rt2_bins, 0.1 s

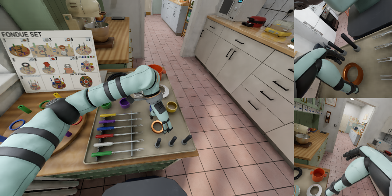R 398 -223 497, 35 42 -84, 92 -33 22, 81, tips 13 -10 103, 18 89 104, 3 90 105. L 377 -89 39, 0 1 -100, 81 59 0, 68, tips 13 1 104, 21 -79 105, 5 -79 105. Base. Head -6 36. Camera 198 -11 425, 64 -9 -76, -11 -99 2

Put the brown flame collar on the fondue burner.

0 128 128 128 128 128 128 0 128 128 128 128 128 128 128 128 128 128 128 126 128 128 128 42 128 128 128 128 128 128 128 128 128 128 128 128 128 128
